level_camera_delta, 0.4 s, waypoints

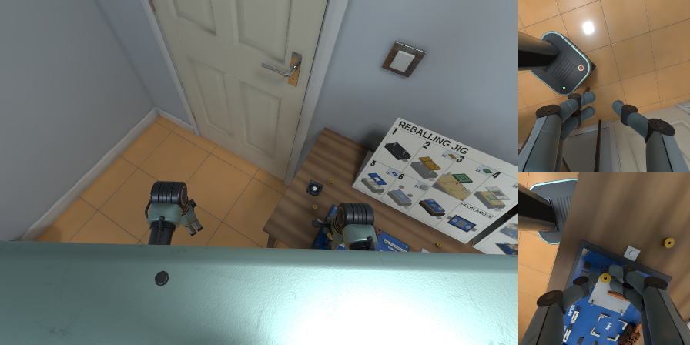R 238 821 162, 0 100 0, 10 0 99, 15, tips 0 -17 145, 12 16 146, -12 15 146. L -224 790 200, -3 100 -3, -62 1 78, 24, tips 0 21 145, 12 -20 147, -12 -20 146. Base. Camera 872, 0 90 44, 100 0 0

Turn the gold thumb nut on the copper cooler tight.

R503500501500394500501t500500500i500500500m500500500 L500500500500500500501t500500500i500500500m500500500 B500500500
